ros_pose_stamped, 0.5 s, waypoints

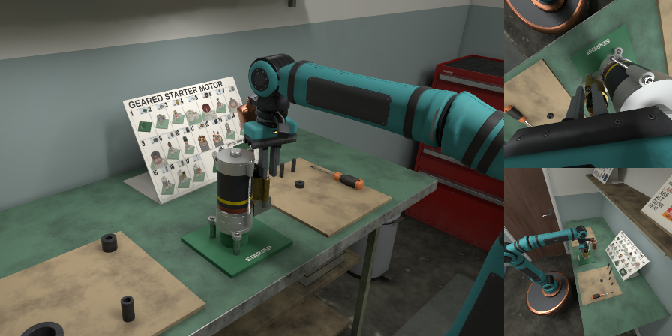R 525 -51 190, 0 0 -100, 43 90 0, 15. Base. Camera 8 739 654, 52 -73 -44, -80 -59 4
pose: {position: {x: 0.5246, y: -0.0506, z: 0.1900}, orientation: {x: -0.221, y: -0.975, z: 0.000, w: 0.000}}
gripper: {position: 0.0147}
base: {forward: 0.0000, left: 0.0000, turn_left: 0.000}

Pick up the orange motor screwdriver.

pose: {position: {x: 0.5125, y: -0.1208, z: 0.2073}, orientation: {x: -0.221, y: -0.975, z: 0.000, w: 0.000}}
base: {forward: 0.0000, left: -0.0002, turn_left: 0.000}
